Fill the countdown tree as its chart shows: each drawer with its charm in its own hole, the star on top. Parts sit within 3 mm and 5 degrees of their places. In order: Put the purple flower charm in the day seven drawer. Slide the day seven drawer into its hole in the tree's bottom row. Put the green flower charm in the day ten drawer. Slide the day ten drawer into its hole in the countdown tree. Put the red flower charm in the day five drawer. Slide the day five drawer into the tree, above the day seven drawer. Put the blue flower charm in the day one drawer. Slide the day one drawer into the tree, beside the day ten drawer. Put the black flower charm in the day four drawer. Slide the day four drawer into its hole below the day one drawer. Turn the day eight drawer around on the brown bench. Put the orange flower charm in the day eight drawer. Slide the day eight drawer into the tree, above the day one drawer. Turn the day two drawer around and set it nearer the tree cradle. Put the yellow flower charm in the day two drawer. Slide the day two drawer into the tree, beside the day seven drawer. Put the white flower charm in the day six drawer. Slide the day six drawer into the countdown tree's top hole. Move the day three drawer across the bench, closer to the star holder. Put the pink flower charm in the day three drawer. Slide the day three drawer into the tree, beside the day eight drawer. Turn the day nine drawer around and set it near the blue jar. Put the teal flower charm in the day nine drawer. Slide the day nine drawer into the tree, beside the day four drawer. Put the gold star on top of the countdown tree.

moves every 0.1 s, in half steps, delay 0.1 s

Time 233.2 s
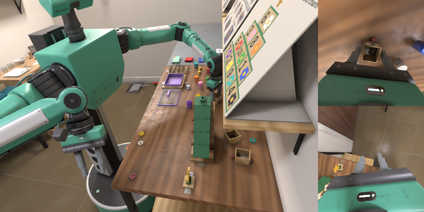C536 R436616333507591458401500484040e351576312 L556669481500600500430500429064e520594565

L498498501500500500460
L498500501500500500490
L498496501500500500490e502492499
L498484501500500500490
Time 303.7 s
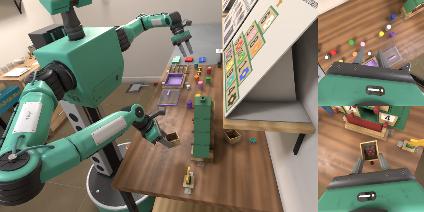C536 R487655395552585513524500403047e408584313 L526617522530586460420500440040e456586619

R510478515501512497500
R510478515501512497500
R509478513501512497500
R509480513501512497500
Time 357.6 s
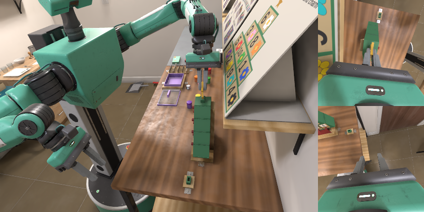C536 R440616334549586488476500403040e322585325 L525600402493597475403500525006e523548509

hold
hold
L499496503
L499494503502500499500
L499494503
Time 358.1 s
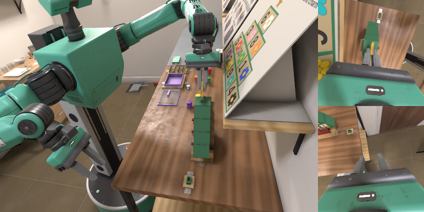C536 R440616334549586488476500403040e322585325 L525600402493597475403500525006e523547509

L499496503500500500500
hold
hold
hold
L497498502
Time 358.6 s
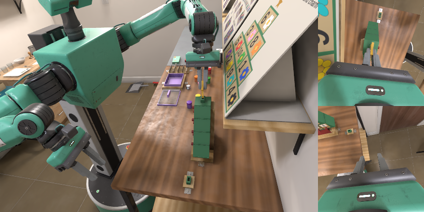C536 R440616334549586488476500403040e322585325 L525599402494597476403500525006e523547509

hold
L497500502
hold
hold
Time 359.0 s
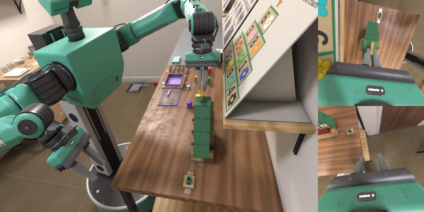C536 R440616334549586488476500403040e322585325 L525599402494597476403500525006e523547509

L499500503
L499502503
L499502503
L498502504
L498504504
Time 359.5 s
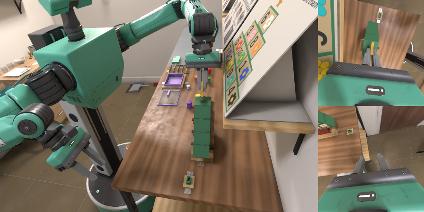C536 R440616334549586488476500403040e322585325 L525600402494597476403500525006e523547509

L498506504
L499508503
L499510503
L499510503
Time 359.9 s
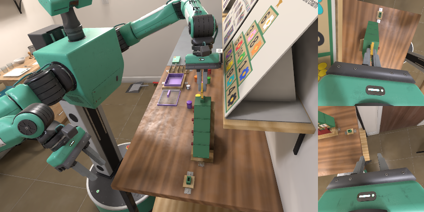C536 R440616334549586488476500403040e322585325 L525602402494597476403500525006e523548509

L498508504
L498504504
hold
hold
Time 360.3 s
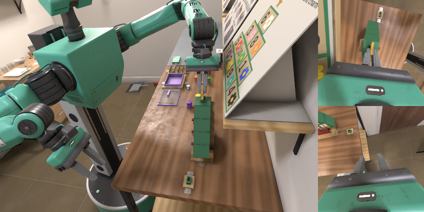C536 R440616334549586488476500403040e322585325 L525603402494597475403500525006e524549509

L499502503500500500514
hold
hold
hold
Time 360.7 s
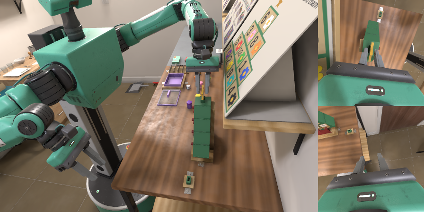C536 R440616334549586488476500403040e322585325 L525604402494597475403500525020e524549509

L498488504
L498472504
L499456503e492480496
L499444503501498502500e489474495
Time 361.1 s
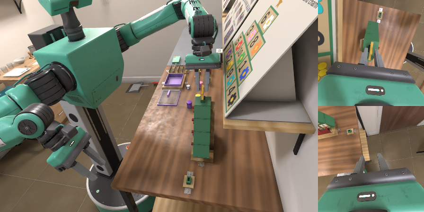C536 R440616334549586488476500403040e322585325 L525600402494597475403500525020e523548509

L498450523500492500520e493474514
L499472556500482500500e498480552
L502490590500474500500e500488584
L504506610498472501500e501498603
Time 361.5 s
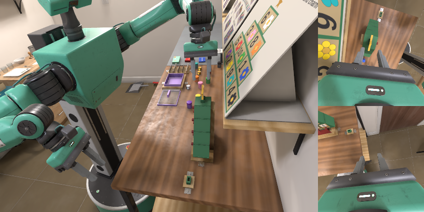C536 R440616334549586488476500403040e322585325 L525592407495597475402500518040e522543515

L502516619498474501500e498504612
L500522620501476502500e492510611
L502524619501476502500e485514611
L502526619500476500500e478518608
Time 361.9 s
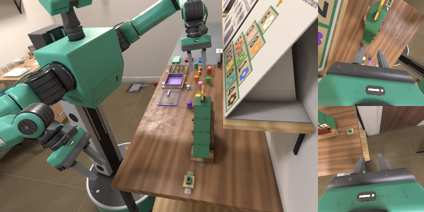C536 R440616335549586488476500403040e322585325 L525596435501597474400500496040e521543539

L502526619500474500500e472522610
L502526619501472502500
L502526619501468502500
L500528620501464502500
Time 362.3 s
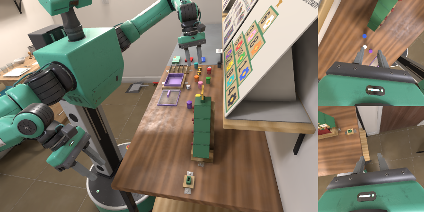C536 R440616335549586488476500403040e322585325 L526602461506597475403500475040e514548564

L498530619501462502500e447540600
L492530618502460499500e439542596
L488530616502458499500e433552595
L484532616501456502500e427564589
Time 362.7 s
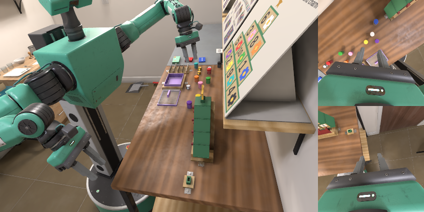C536 R440616335549586488476500403040e322585325 L525609486513597478415500448040e502558587

L481532616501456502500e419570585
L480532614501456502500
L478532615502454499500
L475532615502454499500
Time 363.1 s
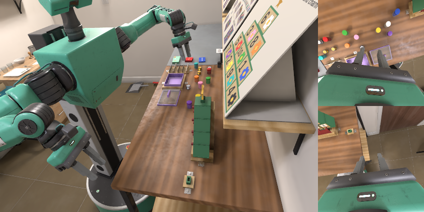C536 R440616335549586488476500403040e322585325 L521616512519597483437499422040e484574606

L475532610501456502500
L477528599501458502500
L482522574503464501500e428556522
L489514548503474501500
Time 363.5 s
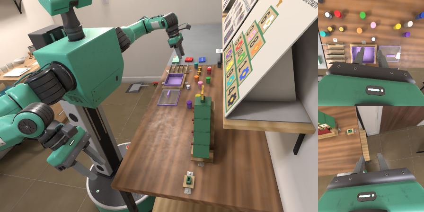C536 R440615335549586488476500403040e322585325 L515623534524597490465499406040e461591617

L495506525502484499500
hold
hold
hold
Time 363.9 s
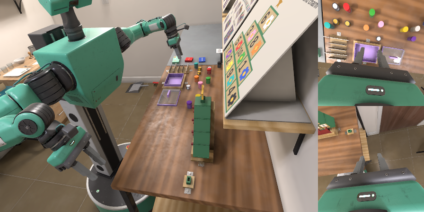C536 R440616335549586488476500403040e323585325 L515624538525597493475500403040e454596618

hold
hold
hold
hold
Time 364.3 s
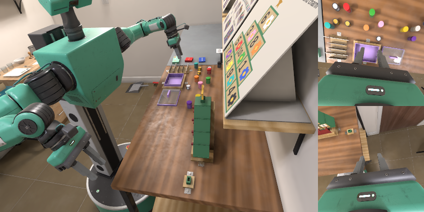C536 R440616335549586488476500403040e322585325 L515624538525597494475500403040e454596618

hold
hold
hold
hold
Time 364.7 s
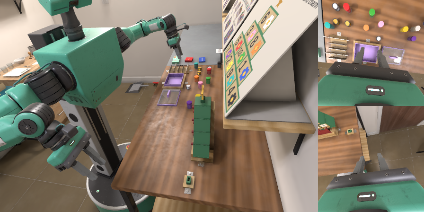C536 R440616335549586488476500403040e322585325 L515624538525597494475500403040e454596618

done
